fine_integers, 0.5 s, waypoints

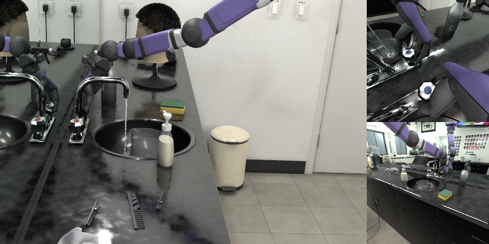R 203 641 61, -55 11 -83, 71 58 -40, 48, tips 15 14 122, 22 77 123, 3 79 124, -13 71 119, -27 73 108. Camera -1613 425 730, 93 -8 -36, -6 -100 6
20279,64125,6097,-11997,-22596,2298,4846,1505,1443,12242,2186,7700,12301,326,7878,12387,-1259,7066,11928,-2725,7302,10778

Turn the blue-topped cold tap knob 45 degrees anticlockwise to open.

20920,64040,8730,-12151,-22524,2206,7007,1513,474,12165,2087,8900,12305,424,8918,12338,-1261,8951,11897,-2725,8870,10461
